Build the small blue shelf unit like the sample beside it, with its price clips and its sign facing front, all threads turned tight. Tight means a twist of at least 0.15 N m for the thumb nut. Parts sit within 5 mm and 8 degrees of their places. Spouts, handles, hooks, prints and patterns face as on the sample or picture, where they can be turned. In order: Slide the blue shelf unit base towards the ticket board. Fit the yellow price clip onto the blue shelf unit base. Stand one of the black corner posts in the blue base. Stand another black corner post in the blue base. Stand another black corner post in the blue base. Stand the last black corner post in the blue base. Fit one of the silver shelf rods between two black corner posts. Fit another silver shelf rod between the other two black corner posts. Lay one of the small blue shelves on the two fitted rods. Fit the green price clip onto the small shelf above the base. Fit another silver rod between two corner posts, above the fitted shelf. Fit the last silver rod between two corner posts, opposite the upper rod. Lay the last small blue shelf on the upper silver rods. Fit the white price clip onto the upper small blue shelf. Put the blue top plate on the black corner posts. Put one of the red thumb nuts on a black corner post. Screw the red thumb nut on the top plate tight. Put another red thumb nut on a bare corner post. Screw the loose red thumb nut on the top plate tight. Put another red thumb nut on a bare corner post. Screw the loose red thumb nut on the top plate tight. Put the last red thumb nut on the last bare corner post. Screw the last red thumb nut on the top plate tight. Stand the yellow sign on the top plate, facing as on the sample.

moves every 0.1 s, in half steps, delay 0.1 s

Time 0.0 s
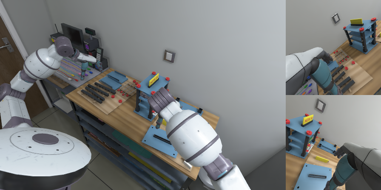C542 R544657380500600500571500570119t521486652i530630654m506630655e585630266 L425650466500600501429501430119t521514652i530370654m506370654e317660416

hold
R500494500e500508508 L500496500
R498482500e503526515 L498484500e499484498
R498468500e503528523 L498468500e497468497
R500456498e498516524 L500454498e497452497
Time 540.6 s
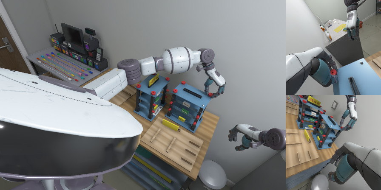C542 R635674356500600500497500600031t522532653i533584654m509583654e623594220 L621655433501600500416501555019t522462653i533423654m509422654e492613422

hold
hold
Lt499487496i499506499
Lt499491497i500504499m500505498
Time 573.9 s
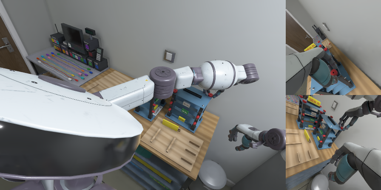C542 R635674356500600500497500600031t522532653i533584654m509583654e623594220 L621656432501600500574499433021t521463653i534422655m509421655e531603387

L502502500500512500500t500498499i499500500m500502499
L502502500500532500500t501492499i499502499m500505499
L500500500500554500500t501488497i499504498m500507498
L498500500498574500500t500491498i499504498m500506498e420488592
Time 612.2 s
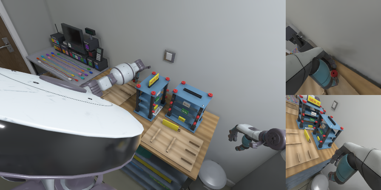C542 R635674356500600500497500600031t522532653i533584654m509583654e623594220 L495714540501600500549500413034t521469653i534415655m509415654e433655427

hold
Lt500498500i500502500m500501500
Lt500495500i500506500m500505500
hold
Lt500495500i500506500m500505500
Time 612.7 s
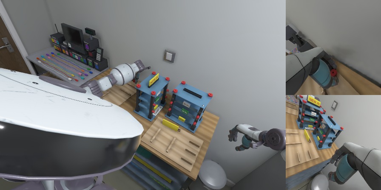C542 R635674356500600500497500600031t522532653i533584654m509583654e623594220 L495715540501600500549500413029t521467653i534419655m509418654e433655427

Lt500495500i500506500m500505500
Lt500495500i500506500m500505500
Lt500500499i500506500m499500500
Lt500496499i499502499m500501499
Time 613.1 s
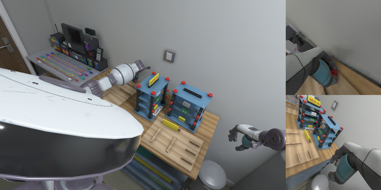C542 R635674356500600500497500600031t522532653i533584654m509583654e623594220 L495715540501600500549500413021t521464654i534425655m509422655e433655427

Lt501490497i499503498m500504498
Lt502484496i498505497m500506497
L500500500m499506498
L500492500t501490498i499505499m499504499
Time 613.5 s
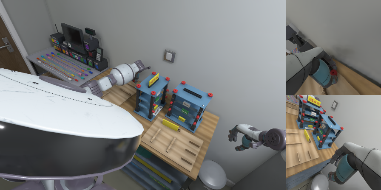C542 R635674356500600500497500600031t522532653i533584654m509583654e623595220 L495715540501600500549500413019t521463653i534425654m509422654e433655427

L500484502
L500474502
L500468500m500505498
L502464499e492484506
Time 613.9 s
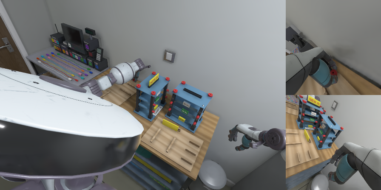C542 R635674356500600500497500600031t522532653i533584654m509583654e623594220 L495711540501600501549500413019t521463653i534425655m508422654e432654428

L500464500e490482508
L498476501e493488504
L500490500
hold
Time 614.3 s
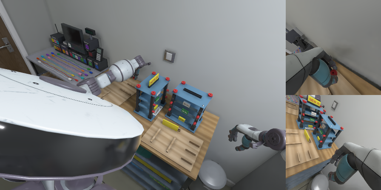C542 R635674356500600500497500600031t522532653i533584654m509583654e623595220 L494705540501600501549500413019t521463653i534425655m509422654e431652429

hold
hold
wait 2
L505478479500498500500
L513452454500496500500
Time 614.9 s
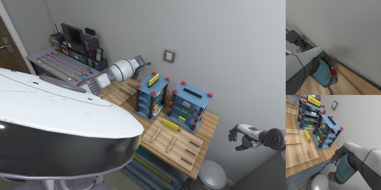C542 R635674356500600500497500600031t522532653i533584654m509583654e623595220 L495705539501600500549500413019t521463653i534425655m509422654e431651429

L517432436500496500500
L518424426500496500500t501488497i499506498m500505498
L519422422498494500500t502487497i499507498m500506498
L520422425498494501500
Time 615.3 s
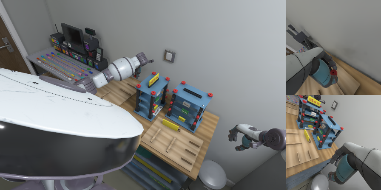C542 R635674356500600500497500600031t522532653i533584654m509583654e623595220 L499690526501600502552501414019t521463653i534425655m509422654e424651429

L524422426498494501500e495484505
L526424424498494501500t502487496m500507497e501484506
L527424422498494501500e509486506
L527428422498494501500e512480509
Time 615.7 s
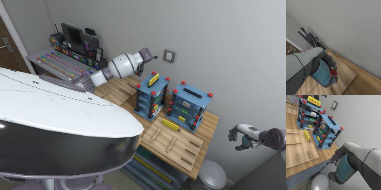C542 R635674356500600500497500600031t522532653i533584654m509583654e623594220 L504674510501600502555501417018t521462653i534425655m509422654e422649429

L526434432498494500500e497438522
L522446444498494501500e482396531
L516452450496494501500e480380530
L518454451496494499500e488386524
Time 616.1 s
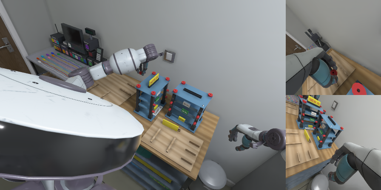C542 R635674356500600500497500600031t522532653i533584654m509583654e623594220 L509661496500600502559502419018t521463653i534425655m509422654e421637433

L520454449498494500500e496394518
L523452446498494500500e505396514
L526450444498494500500e512398509
L528452443496494499500e517402506
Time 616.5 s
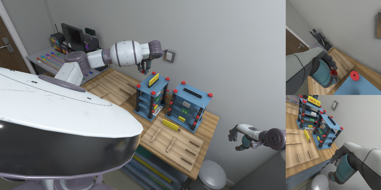C542 R635674356500600500497500600031t522532653i533584654m509583654e623594220 L514651484501600502562501421018t521463653i534425655m509422654e419614437

L531450440498494500500e526400502
L537448433498492501500e538396497
L542440426498490500500e547392491
L550442419498490500500e555396486
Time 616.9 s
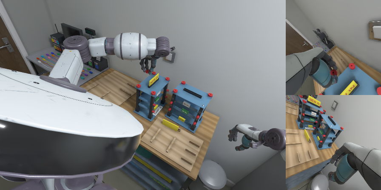C542 R635674356500600500497500600031t522532653i533584654m509583654e623595220 L521641471501600501566500425018t521463653i534425655m509422654e425594438

L553448418498490501500e564404482
L558452419498488501500e574406476
L564454421498488500500e575402469
L567460419500488500500e584400460
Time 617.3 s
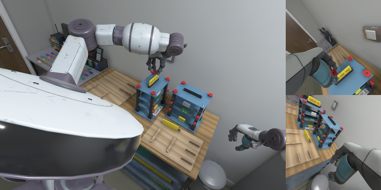C542 R635674356500600500497500600031t522532653i533584654m509583654e623595220 L533631453501600501572500430018t521463653i534425655m509422654e437573434

Re500494502 L569462420500488500500e588398449
L574468423498488500500e595400438
Re500510498 L575486426498488501500e600422435
L585486430500488500500e596448443
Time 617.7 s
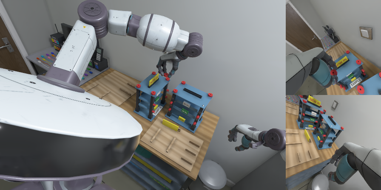C542 R635674356500600500497500600031t522532653i533583654m509583654e623594221 L548624436501600500578500437018t521463653i534425655m509422654e456552424

L586500434500488500500e597468445
L588512441498490500500e602478442
L591520448498490500500e601498448
L591534454500492500500
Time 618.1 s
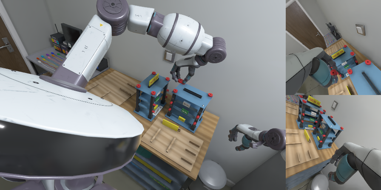C542 R635674356500600500497500600031t522532653i533584654m509583654e623595220 L567625423501600500583500444018t521463653i534425655m509422654e478543411

L593546463500492498500
L592554469500492498500
L590558474500492498500
L589560474500494498500e586558457
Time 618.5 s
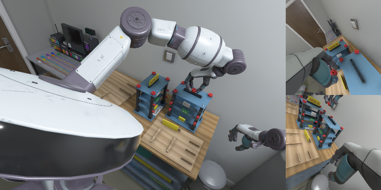C542 R635674356500600500497500600031t522532653i533584654m509583654e623595220 L587635415500600500586500449018t521463653i534425655m509422654e499551403

L582560474500494498500e581558454
L563558478e564554464
L540554487500496498500e544546478
L519530496
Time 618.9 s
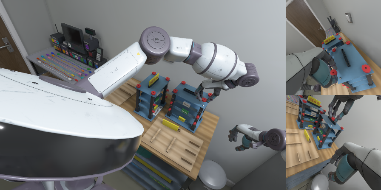C542 R635674356500600500497500600031t522532653i533583654m509583654e623595220 L602648409500600499588500453018t521463653i534425655m509422654e517564394

hold
hold
hold
L500502500
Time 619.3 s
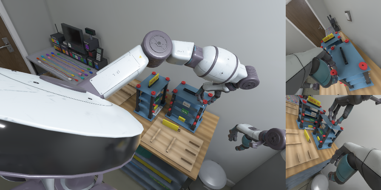C542 R635674356500600500497500600031t522532653i533584654m509583654e623595220 L604650410501600500589499454018t521463653i534425655m509422654e519567392

hold
hold
hold
hold
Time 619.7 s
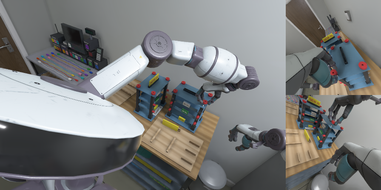C542 R635674356500600500497500600031t522532653i533584654m509583654e623595220 L604650410501600500589499454018t521463653i534425655m509422654e519567393

hold
hold
L500502500
L498506501497500495500
L495510503493502488500
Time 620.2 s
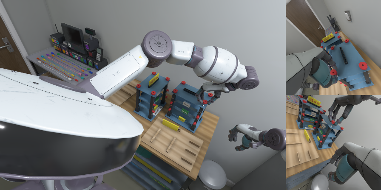C542 R635674356500600500497500600031t522532653i533584654m509583654e623595220 L604650410501600500589499454018t521463653i534425655m509422654e519567393

L493510504491502486500
L493510504492500484500
L493510504489500479500
L491510504486500474500
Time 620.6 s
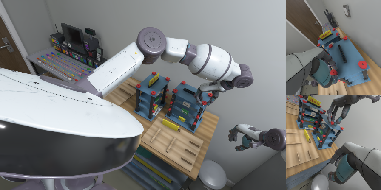C542 R635674356500600500497500600031t522532653i533584654m509583654e623595220 L603652410511599495588488453018t521463653i534425655m509422654e513566399

L493510504490500481500
L495508503496500493500
L505506497498500500500
L510504494499500504500
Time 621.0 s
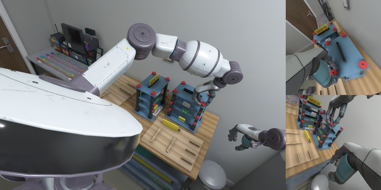C542 R635674357500600500497500600031t522532653i533584654m509583654e623595220 L602654410523596488585474454018t521463653i534425655m509422654e505566406

L510504494505500514500
L509500496513500524500e555506451
L510500494518500529500e569508436
L510500492517500531500
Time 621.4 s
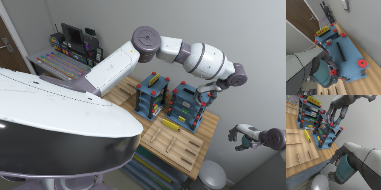C542 R635674356500600500497500600031t522532653i533584654m509583654e623595220 L603655410515599492587483454018t522463653i534425655m509422654e511568401

L505504495511500521500
L500506500
Lt501488497i498508497
hold
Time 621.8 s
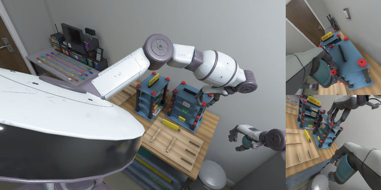C542 R635674356500600500497500600031t522532653i533583654m509583654e623595220 L604655409500600499588500453018t522462653i534425655m509422654e520570393

hold
Lt501488497i499506498m499505498
Lt501489498m499504499
Lt501491498i499505498
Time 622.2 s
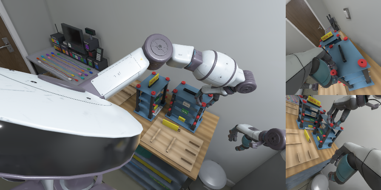C542 R635674356500600500497500600031t522532653i533584654m509583654e623595220 L604655410500600500588500453019t522463653i534426654m509423654e520570393

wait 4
L499500498
hold
Lt501490498
Lt501489497i499506498
Lt501487497i499507498m500505498
L500500500500504500500
L500500500500520500500
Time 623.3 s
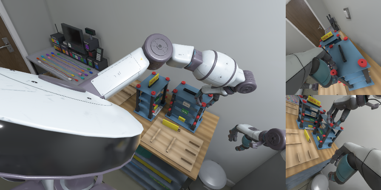C542 R635674356500600500497500600031t522532653i533584654m509583654e623595220 L604655409500600500588500453018t522463653i534425654m508423654e520570393

L498500500500542500500t500489497
L498500500500570500500e462454520
L498500500500592500500t500488497e440464545
L497500497498602500500t501487497m500506498e426492571
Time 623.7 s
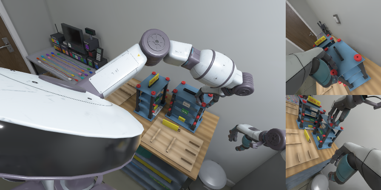C542 R635674356500600500497500600031t522532653i533584654m509583654e623595220 L604655409500600499570500429018t521463653i534425654m508423654e516565395

L498500500498602500500e412500578
L498500500499602498500
L498500500499604498500
L498500500498604500500e403496561
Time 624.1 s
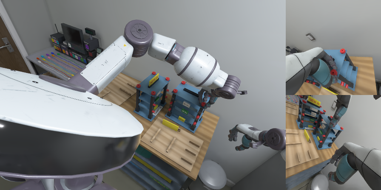C542 R635674357500600500497500600031t522532653i533584654m509583654e623595220 L604655409500600499503499400018t522463653i534425654m508423654e499563409

L498500500498602500500
L498500500497600497500e405514555
L498500501497596497500
L498500501497586497500e433530539
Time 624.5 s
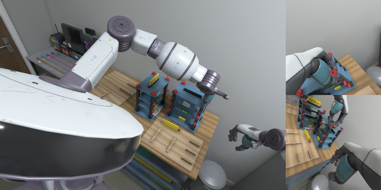C542 R635674356500600500497500600031t522532653i533584654m509583654e623595220 L604655409499600500434499425018t521462653i534425654m508423654e481564421

L498500501496574499500
L498500501496568499500
L500500502496564499500e468540523
L500500502496562499500
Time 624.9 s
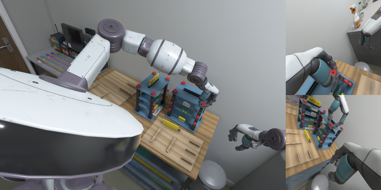C542 R635674356500600500497500600031t522532653i533584654m509583654e623595220 L603655409499600500404499473018t521462653i534425654m508423654e470571427

L500500500496562499500e487572521
L500500500498562500500e494608523
L500500500498564500500e506628518
L502500500498570500500e526634504
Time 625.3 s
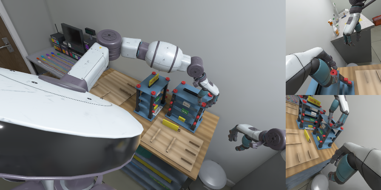C542 R635674356500600500497500600031t522532653i533584654m509583654e623595220 L603654409499600500402499519018t521463653i534425654m508423654e467586432

L502500500498576500500e548630487
L502500500498582501500e571612472
L500500500498590501500
L500500498500582502500
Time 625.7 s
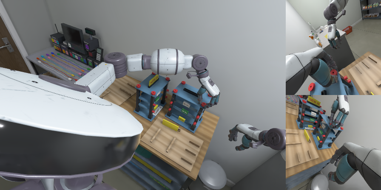C542 R635674356501600500497500600031t522532653i533584654m509583654e623595220 L603655410500600499426501567018t521462653i534425654m508423654e476612430

L502498499500546502500
L500500498501514502500
L498500500501502502500
hold
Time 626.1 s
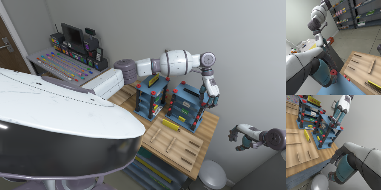C542 R635674356500600500497500600031t522532653i533583654m509583654e623595220 L603655410500600499456501590018t521463653i534425654m508423654e486616425

hold
L500498500t501492498i499504499m500504498
L500496500t500499500i500501500m500501500
Lt500501500i500499500m500499500
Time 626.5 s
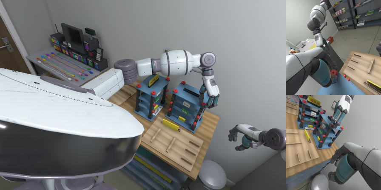C542 R635674356500600500497500600031t522532653i533584654m509583654e623595220 L603655410499600499456501590018t521463653i534425654m508423654e487615425

L500494500
L500494500t500501500i500499500m500499500
L500494500500496500500i500499500m500499500
L500498500500478500500t500504500i500496500m500496500
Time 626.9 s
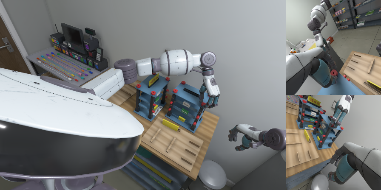C542 R635674356500600500497500600031t522532653i533584654m509583654e623595220 L603654410499600499456501590022t521465654i535423655m508421655e487615425

L500500500502458500500t500507500i500492500m500493500
L498500500502436500500i499492500m500495500e433486529
L498498500500422498500t500502500i499495500m501497500e422470535
L496498499500418498500
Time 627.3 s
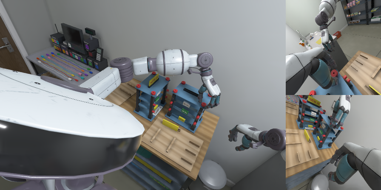C542 R635674356500600500497500600031t522532653i533584654m509583654e623595220 L603654410498600500432499574034t521470654i534417655m508415655e479614428

L497504497500422498500
L500500498500424498500e456464514
L502500499500426498500e469454509
L502500499500430498500e485448505
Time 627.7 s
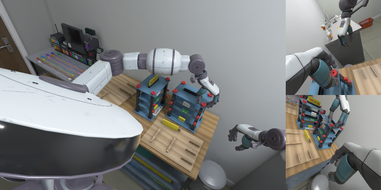C542 R635674356500600500497500600031t522532653i533584654m509583654e623595220 L603653410498600499403499524035t521470654i534415655m509415655e467607433

L498502500502430499500
L500498500502426499500
L500498498502422499500e527472490
L500502498502416500500
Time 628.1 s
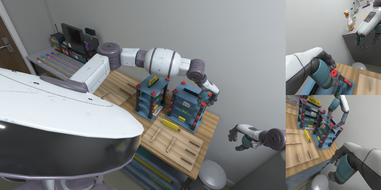C542 R635674356500600500497500600031t522532653i533584654m509583654e623595220 L603653410500600498404499472035t521470654i534415655m509415655e467598433

L502500499504410501500
L502502499504404501500e580480466
L502502499504398501500
L502498499503396503500e600492450
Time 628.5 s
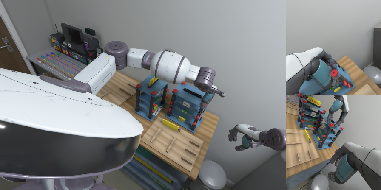C542 R635674356500600500497500600031t522532653i533584654m509583654e623595220 L603654410501600498441499419035t521470654i534415655m509415655e478594429

L500504498503396505500e602492444
L502502499503396505500e598452433
L502500499503396503500e597420420
L500496498503396503500e593414411
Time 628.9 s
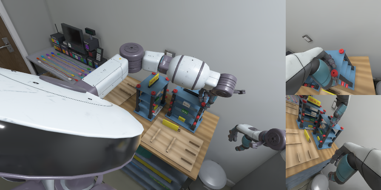C542 R635674356500600500497500600031t522532653i533584654m509583654e623595220 L603654410501600498514498401035t521470654i534415655m509415655e498590418

L499498498501396504500e587440412
L502496500501396502500e577466418
L502498500501396502500e569494428
L502498500501416502500e552504445
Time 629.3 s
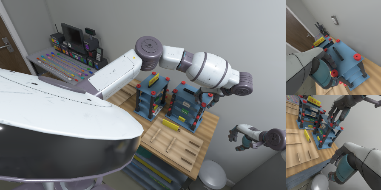C542 R635674356500600500497500600031t522532653i533583654m509583654e623595220 L603654409501600499579499438035t521470654i534415655m509415655e515577401

L502498500500456502500
hold
hold
hold
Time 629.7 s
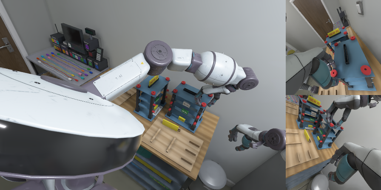C542 R635674356500600500497500600031t522532653i533584654m509583654e623595220 L604654410500600500596500473035t521470654i534415655m509415655e521578394

hold
hold
hold
hold
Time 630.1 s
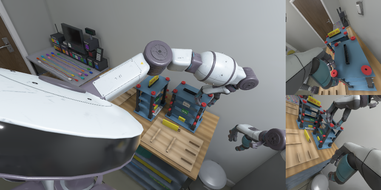C542 R635674356500600500497500600031t522532653i533584654m509583654e623595220 L604654409500600500596500473035t521470654i534415655m509415655e521578394

hold
L500502500t500494500i500503500m500504500
L500504500t500492500i500505500m500505500
L500506500i500505500m500505500
Lt500494500i500505500m500506500
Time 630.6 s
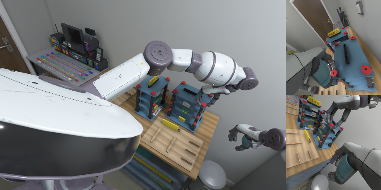C542 R635674356500600500497500600031t522532653i533584654m509583654e623595220 L604655409500600500596500473028t521466654i534417655m509418655e521578394

L500502500t500499500i500505500m500506500
Li500505500m500501500
Lt500497499i500501500m500502499
L502502500500504500500t501491498i500502499m500503498
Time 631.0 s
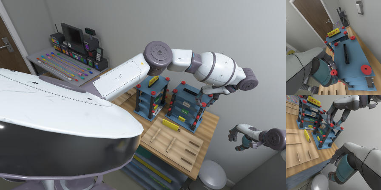C542 R635674356500600500497500600031t522532653i533584654m509583654e623595220 L604655409500600500596500473021t521464654i534423655m509421655e521578394

L502502500500522500500t501487497i499503499m499506498
L500500500500546500500t501487497i499504499e481468510
L498500500500574500500i499505498
L498500500500594500500t501487497i499506498m500507498e450442529
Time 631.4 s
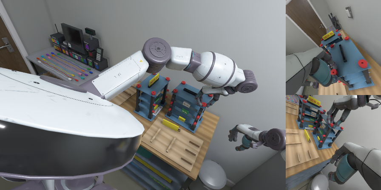C542 R635674356500600500497500600031t522532653i533584654m509583654e623595220 L604655409500600500587500451019t522461654i534422655m509422655e520575395

L498500500498604500500t501486496i499507498m500507497
L498500501498606500500t501485496m500508497
L498500501498608500500e414484568
L500500502499608498500
